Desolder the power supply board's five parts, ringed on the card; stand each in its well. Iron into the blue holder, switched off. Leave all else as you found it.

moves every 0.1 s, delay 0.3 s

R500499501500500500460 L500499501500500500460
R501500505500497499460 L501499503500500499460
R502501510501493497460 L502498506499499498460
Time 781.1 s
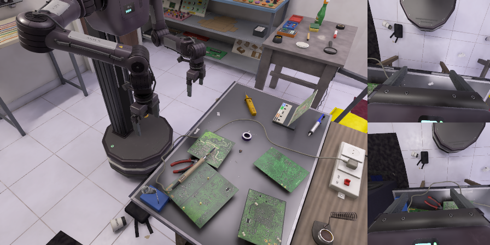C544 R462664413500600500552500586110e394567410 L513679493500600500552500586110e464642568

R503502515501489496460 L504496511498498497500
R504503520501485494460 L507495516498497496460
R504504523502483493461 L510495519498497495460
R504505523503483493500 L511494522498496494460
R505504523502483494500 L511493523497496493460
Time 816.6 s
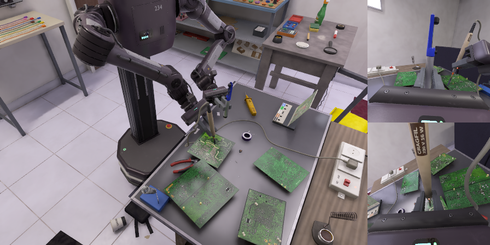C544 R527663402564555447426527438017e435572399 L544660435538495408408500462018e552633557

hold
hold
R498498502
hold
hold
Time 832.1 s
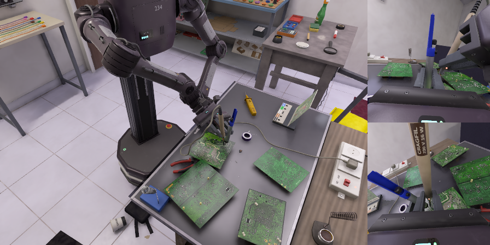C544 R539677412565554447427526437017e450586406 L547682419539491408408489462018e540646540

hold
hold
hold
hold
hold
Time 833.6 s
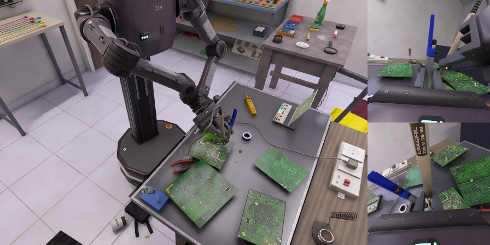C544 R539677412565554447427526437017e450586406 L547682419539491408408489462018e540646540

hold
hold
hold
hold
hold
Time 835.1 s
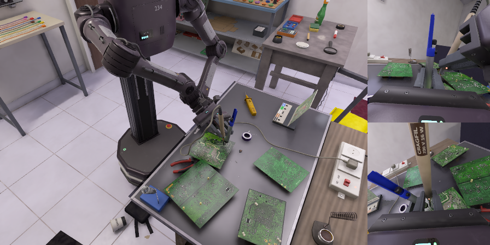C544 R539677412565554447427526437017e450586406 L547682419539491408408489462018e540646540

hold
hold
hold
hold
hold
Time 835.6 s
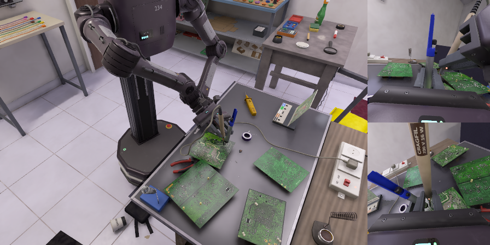C544 R539677412565554447427526437017e450586406 L547682419539491408408489462018e540646540

hold
hold
hold
hold
hold
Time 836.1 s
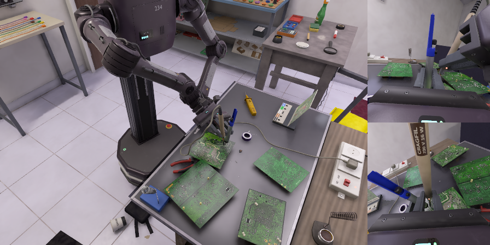C544 R539677412565554447427526437017e450586406 L547682419539491408408489462018e540646540

hold
hold
hold
hold
hold
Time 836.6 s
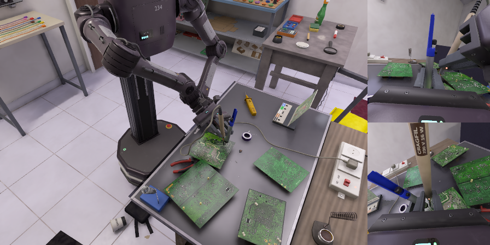C544 R539677412565554447427526437017e450586406 L547682419539491408408489462018e540646540

hold
hold
hold
hold
hold
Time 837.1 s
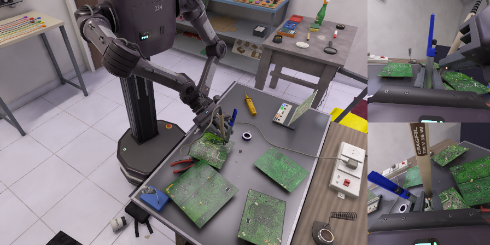C544 R539677412565554447427526437017e450586406 L547682419539491408408489462018e540646540

hold
hold
hold
hold
hold
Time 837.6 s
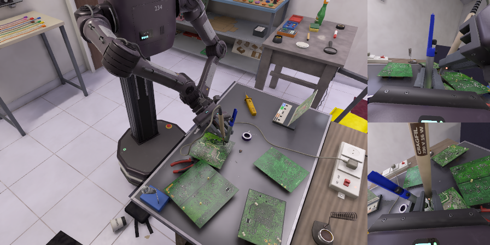C544 R539677412565554447427526437017e450586406 L547682419539491408408489462018e540646540

hold
hold
hold
hold
hold
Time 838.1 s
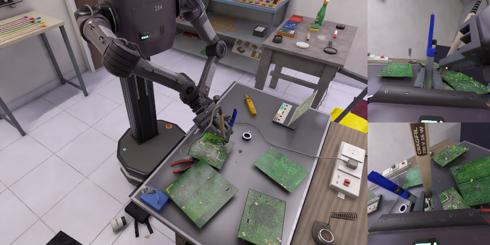C544 R539677412565554447427526437017e450586406 L547682419539491408408489462018e540646540

hold
hold
hold
hold
hold
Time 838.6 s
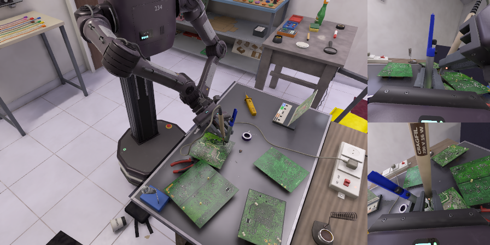C544 R539677412565554447427526437017e450586406 L547682419539491408408489462018e540646540

hold
hold
hold
hold
hold
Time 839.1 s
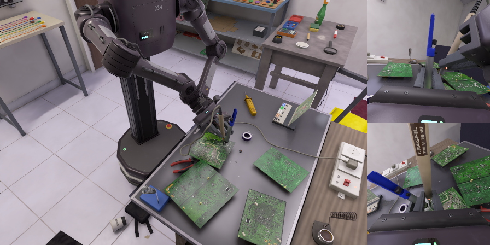C544 R539677412565554447427526437017e450586406 L547682419539491408408489462018e540646540

hold
hold
hold
hold
hold
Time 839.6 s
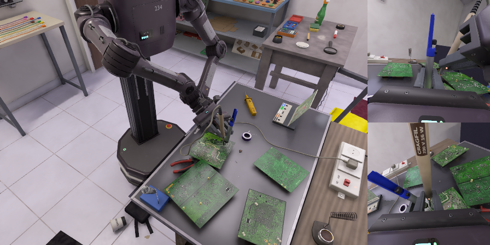C544 R539677412565554447427526437017e450586406 L547682419539491408408489462018e540646540

hold
hold
hold
hold
hold
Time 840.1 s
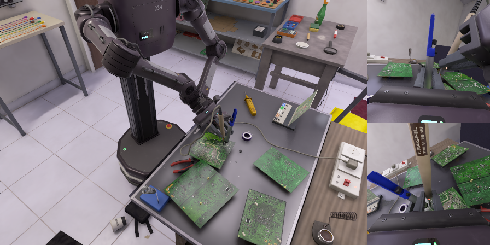C544 R539677412565554447427526437017e450586406 L547682419539491408408489462018e540646540

hold
hold
hold
hold
hold
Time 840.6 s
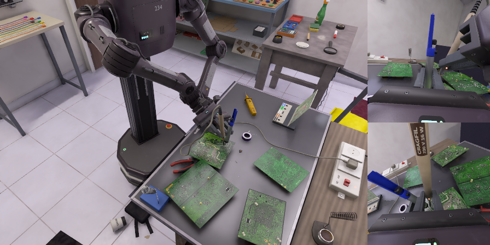C544 R539677412565554447427526437017e450586406 L547682419539491408408489462018e540646540

hold
hold
hold
hold
hold
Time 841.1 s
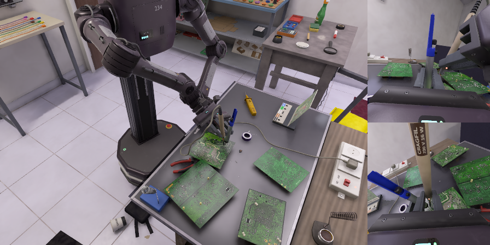C544 R539677412565554447427526437017e450586406 L547682419539491408408489462018e540646540

hold
hold
hold
hold
hold
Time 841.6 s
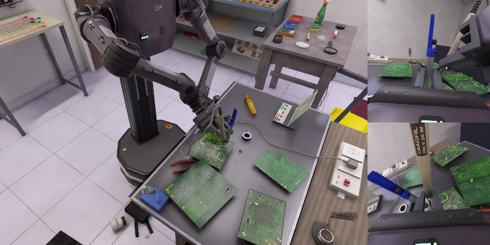C544 R539677412565554447427526437017e450586406 L547682419539491408408489462018e540646540

hold
hold
hold
hold
hold
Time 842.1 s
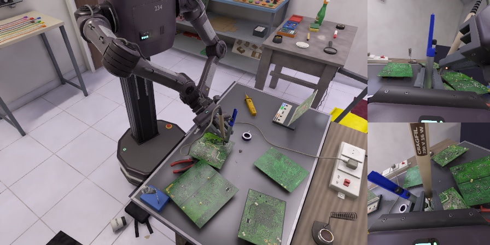C544 R539677412565554447427526437017e450586406 L547682419539491408408489462018e540646540

hold
hold
hold
hold
hold
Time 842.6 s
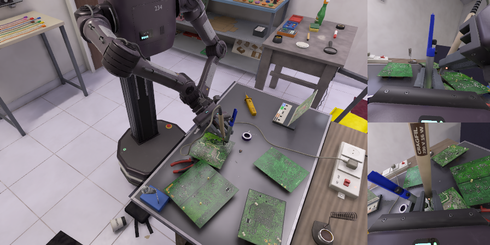C544 R539677412565554447427526437017e450586406 L547682419539491408408489462018e540646540

hold
hold
hold
hold
hold
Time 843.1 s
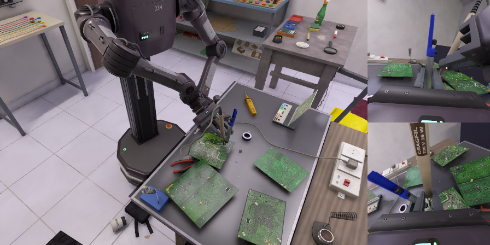C544 R539677412565554447427526437017e450586406 L547682419539491408408489462018e540646540

hold
hold
hold
hold
hold
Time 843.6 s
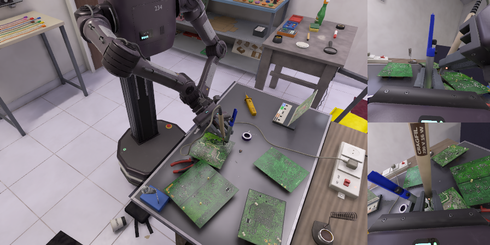C544 R539677412565554447427526437017e450586406 L547682419539491408408489462018e540646540

hold
hold
hold
hold
hold
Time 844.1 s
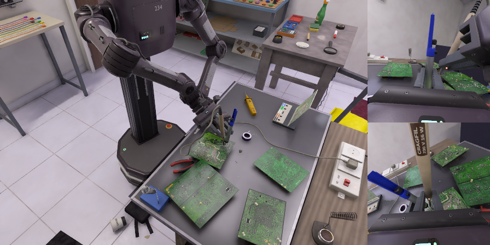C544 R539677412565554447427526437017e450586406 L547682419539491408408489462018e540646540

hold
hold
hold
hold
hold
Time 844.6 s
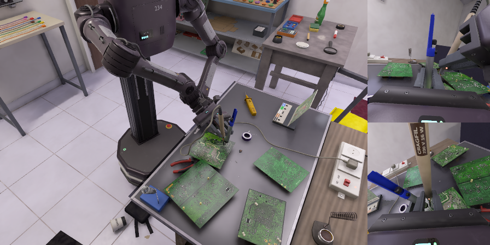C544 R539677412565554447427526437017e450586406 L547682419539491408408489462018e540646540

hold
hold
hold
hold
hold
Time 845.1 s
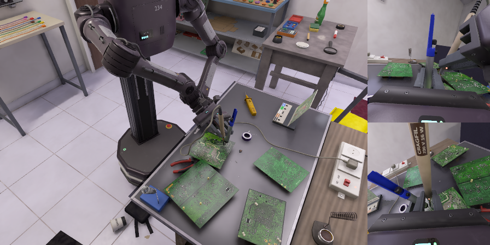C544 R539677412565554447427526437017e450586406 L547682419539491408408489462018e540646540

hold
hold
hold
hold
hold
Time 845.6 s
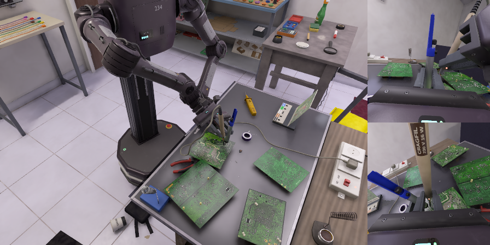C544 R539677412565554447427526437017e450586406 L547682419539491408408489462018e540646540

hold
hold
hold
hold
hold
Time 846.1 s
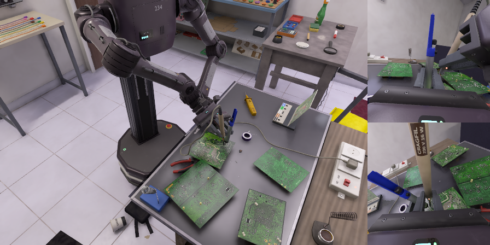C544 R539677412565554447427526437017e450586406 L547682419539491408408489462018e540646540

hold
hold
hold
hold
hold
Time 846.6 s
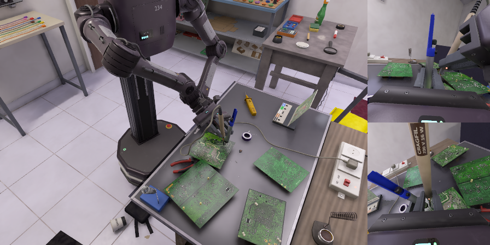C544 R539677412565554447427526437017e450586406 L547682419539491408408489462018e540646540

hold
hold
hold
hold
hold
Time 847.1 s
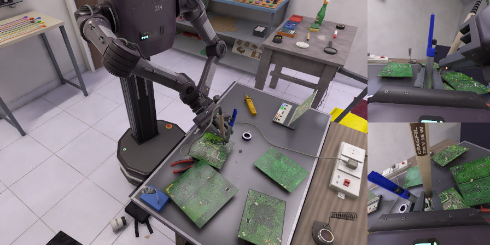C544 R539677412565554447427526437017e450586406 L547682419539491408408489462018e540646540

hold
hold
hold
hold
hold
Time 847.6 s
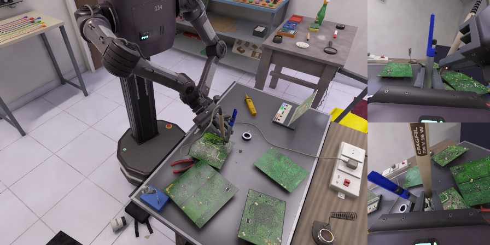C544 R539677412565554447427526437017e450586406 L547682419539491408408489462018e540646540

hold
hold
hold
hold
hold
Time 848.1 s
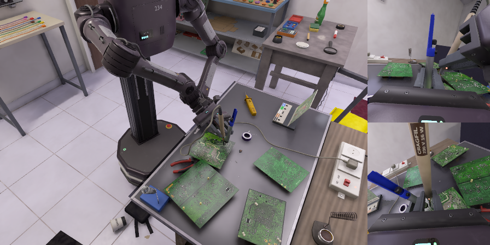C544 R539677412565554447427526437017e450586406 L547682419539491408408489462018e540646540

hold
hold
hold
hold
hold
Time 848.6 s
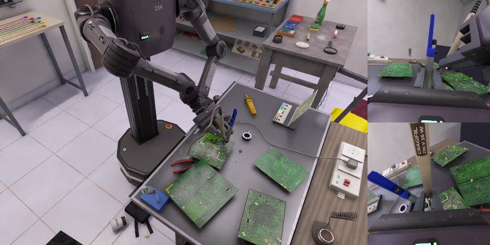C544 R539677412565554447427526437017e450586406 L547682419539491408408489462018e540646540

hold
hold
hold
hold
hold
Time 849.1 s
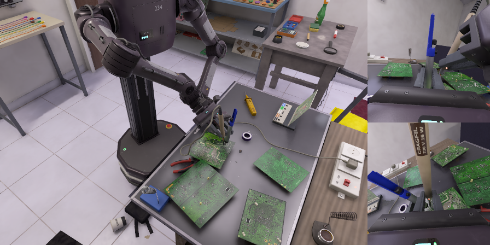C544 R539677412565554447427526437017e450586406 L547682419539491408408489462018e540646540

hold
hold
hold
hold
hold
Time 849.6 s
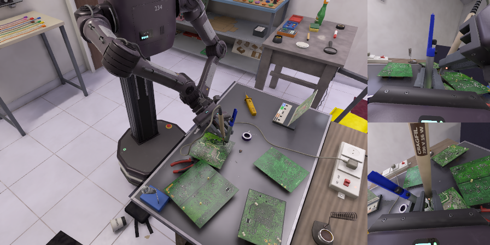C544 R539677412565554447427526437017e450586406 L547682419539491408408489462018e540646540

hold
hold
hold
hold
hold
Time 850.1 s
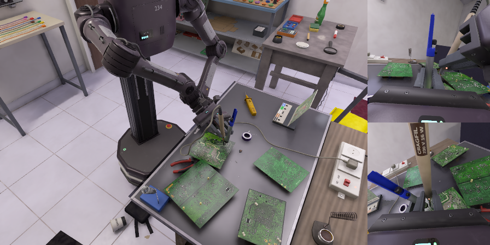C544 R539677412565554447427526437017e450586406 L547682419539491408408489462018e540646540

hold
hold
hold
hold
hold
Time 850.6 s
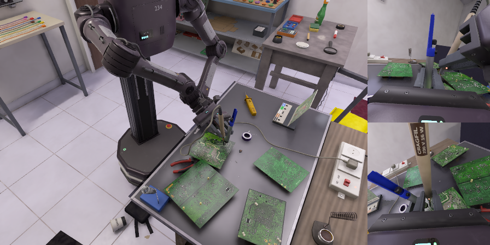C544 R539677412565554447427526437017e450586406 L547682419539491408408489462018e540646540

hold
hold
hold
hold
hold
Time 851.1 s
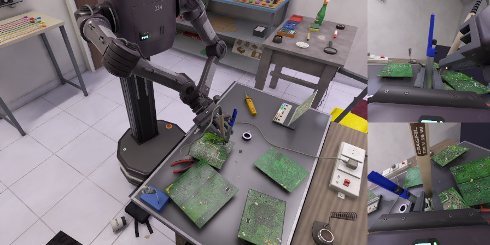C544 R539677412565554447427526437017e450586406 L547682419539491408408489462018e540646540

hold
hold
hold
hold
hold
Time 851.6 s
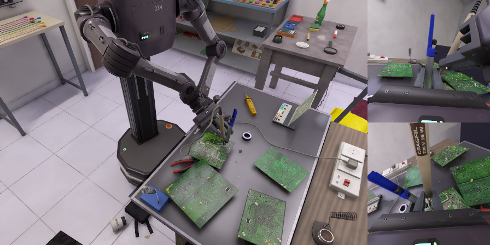C544 R539677412565554447427526437017e450586406 L547682419539491408408489462018e540646540

hold
hold
hold
hold
hold
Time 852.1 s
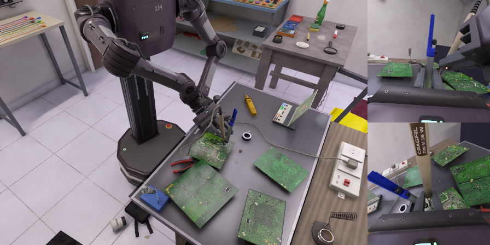C544 R539677412565554447427526437017e450586406 L547682419539491408408489462018e540646540

hold
hold
hold
hold
hold
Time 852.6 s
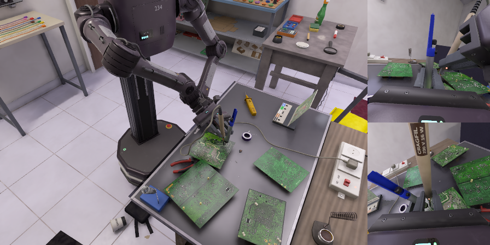C544 R539677412565554447427526437017e450586406 L547682419539491408408489462018e540646540

hold
hold
hold
hold
hold
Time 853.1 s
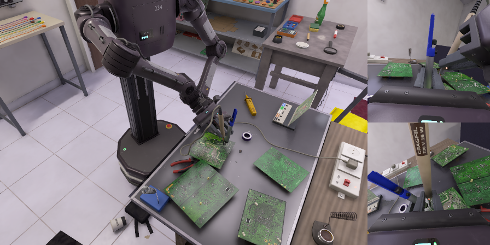C544 R539677412565554447427526437017e450586406 L547682419539491408408489462018e540646540

hold
hold
hold
hold
hold
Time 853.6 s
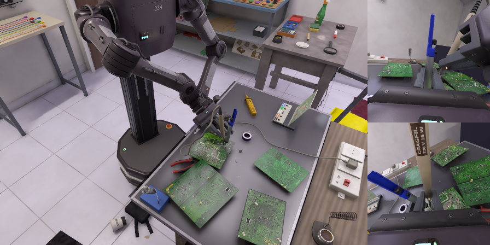C544 R539677412565554447427526437017e450586406 L547682419539491408408489462018e540646540

hold
hold
hold
hold
hold
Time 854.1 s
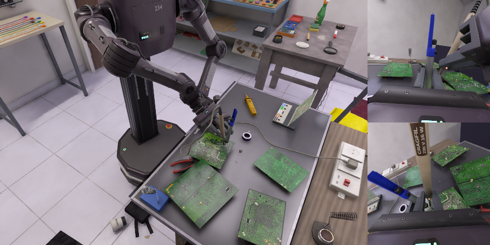C544 R539677412565554447427526437017e450586406 L547682419539491408408489462018e540646540

hold
hold
hold
hold
hold
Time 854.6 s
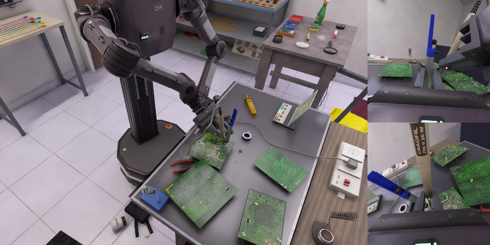C544 R539677412565554447427526437017e450586406 L547682419539491408408489462018e540646540

hold
hold
hold
hold
hold
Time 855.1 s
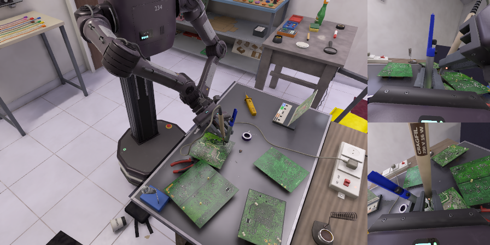C544 R539677412565554447427526437017e450586406 L547682419539491408408489462018e540646540

hold
hold
hold
hold
hold
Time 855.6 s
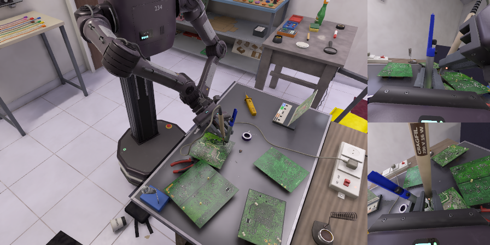C544 R539677412565554447427526437017e450586406 L547682419539491408408489462018e540646540

hold
hold
hold
hold
hold
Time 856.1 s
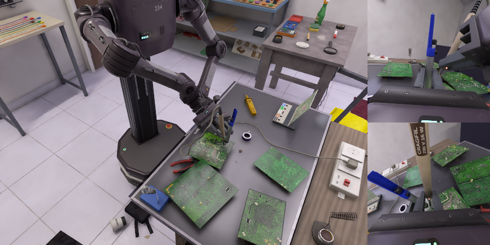C544 R539677412565554447427526437017e450586406 L547682419539491408408489462018e540646540

hold
hold
hold
hold
hold
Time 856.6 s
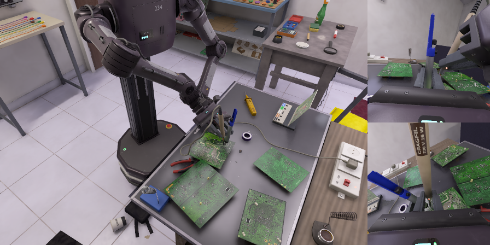C544 R539677412565554447427526437017e450586406 L547682419539491408408489462018e540646540

hold
hold
hold
hold
hold
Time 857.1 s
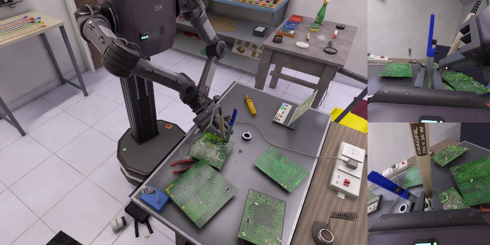C544 R539677412565554447427526437017e450586406 L547682419539491408408489462018e540646540

hold
hold
hold
hold
hold
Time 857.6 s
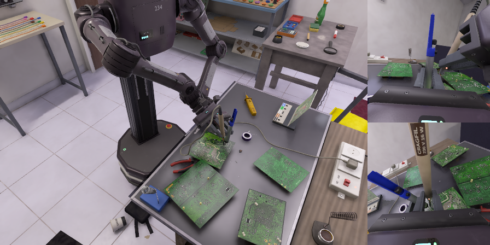C544 R539677412565554447427526437017e450586406 L547682419539491408408489462018e540646540

hold
hold
hold
hold
hold
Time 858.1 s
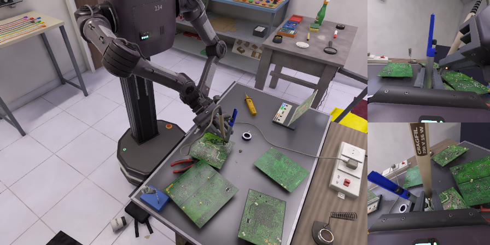C544 R539677412565554447427526437017e450586406 L547682419539491408408489462018e540646540

hold
hold
hold
hold
hold
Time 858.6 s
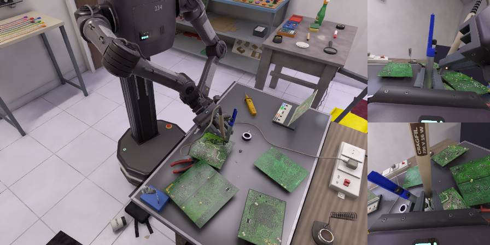C544 R539677412565554447427526437017e450586406 L547682419539491408408489462018e540646540

hold
hold
hold
hold
hold
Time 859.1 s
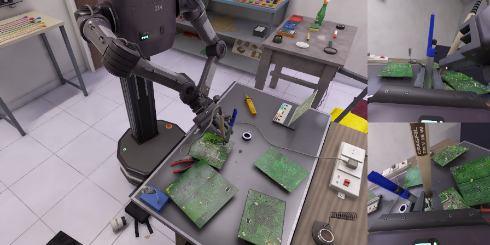C544 R539677412565554447427526437017e450586406 L547682419539491408408489462018e540646540

hold
hold
hold
hold
hold
